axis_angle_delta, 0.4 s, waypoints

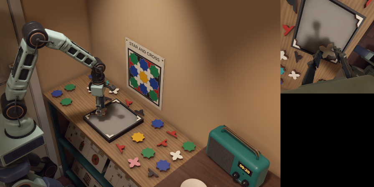R 438 -98 76, 0 1 -100, -77 -64 -1, 50. Base. Camera -299 -1237 1241, 52 58 -62, 75 -67 0

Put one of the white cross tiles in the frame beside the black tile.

position: 0.0 -1.8 -1.2; rotation: -0.08 -0.08 0.99 5.0; gripper: 4.0
base: 0.0 0.0 0.0
